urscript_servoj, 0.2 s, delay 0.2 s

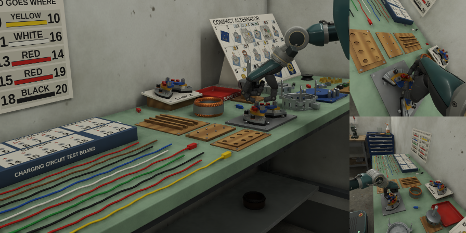R joints 20 71 -36 109 70 -46 -2, 484 -283 55, -1 0 -100, 86 52 -1, 12, tips 17 28 106, 17 66 108, 6 44 74, -10 40 66, -22 39 59. Torso joints 764. Base. Camera -178 815 368, 66 -71 -27, -74 -67 -4
servoj([0.3514, 1.2458, -0.6219, 1.9047, 1.2180, -0.8048, -0.0405])
rq_move(223)
set_thumb([0.017, 0.028, 0.106])
set_index([0.017, 0.066, 0.108])
set_middle([0.006, 0.044, 0.074])
set_ring([-0.010, 0.040, 0.066])
set_little([-0.022, 0.039, 0.059])
set_torso([0.764])
set_base([0.000, 0.000, 0.0000])

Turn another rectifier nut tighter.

servoj([0.4574, 1.1697, -0.6421, 1.7421, 1.6605, -1.0318, -0.8502])
set_index([0.017, 0.067, 0.108])
set_little([-0.021, 0.040, 0.059])
set_base([0.000, 0.000, 0.0004])
